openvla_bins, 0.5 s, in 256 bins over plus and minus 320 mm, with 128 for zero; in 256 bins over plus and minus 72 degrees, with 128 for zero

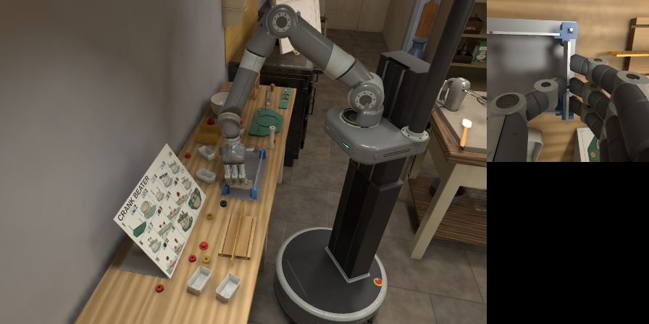R -17 73 1447, 14 87 48, -20 50 -84, 0, tips 0 -12 175, 30 8 178, 0 9 178, -30 9 178. Base. Camera 1036, 1 -79 -61

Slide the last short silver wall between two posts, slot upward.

128 133 132 128 128 128 0 128 128 128 128 128 128 128 128 128 128 128 128 128 128 128
